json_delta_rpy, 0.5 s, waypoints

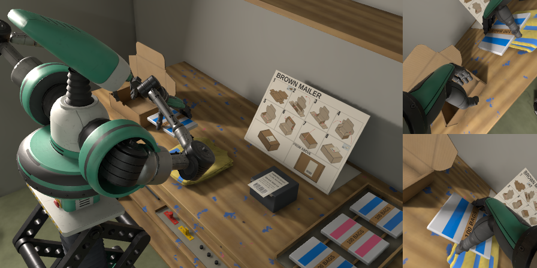R 445 159 126, 0 1 -100, 100 8 0, 96, tips 15 -18 121, 21 110 122, 4 107 124, -13 107 121, -28 102 103. L 372 371 158, -1 -2 -100, -94 35 1, 45, tips 15 -17 125, 21 -77 125, 4 -77 125, -13 -78 122, -27 -80 109. Base. Camera -338 -1018 1060, 50 64 -58, 79 -62 0

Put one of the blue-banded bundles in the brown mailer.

{"right": {"position": {"x": -0.2, "y": 0.0, "z": 0.7}, "thumb": {"thumb_x": -1.0, "thumb_y": 39.0, "thumb_z": 6.0}, "index": {"index_x": -1.0, "index_y": -26.0, "index_z": 5.0}, "middle": {"middle_x": 0.7, "middle_y": -10.4, "middle_z": 1.0}, "ring": {"ring_x": 0.3, "ring_y": -8.4, "ring_z": 1.9}, "little": {"little_x": -0.5, "little_y": 0.5, "little_z": 0.2}}, "left": {"position": {"x": -0.2, "y": -0.2, "z": 0.1}, "thumb": {"thumb_x": 0.1, "thumb_y": -0.1, "thumb_z": 0.0}, "ring": {"ring_x": 0.1, "ring_y": 0.4, "ring_z": 0.0}, "little": {"little_x": -0.1, "little_y": 0.2, "little_z": -0.1}}, "base": {"forward": 0.0, "left": 27.6, "turn_left": 0.0}}
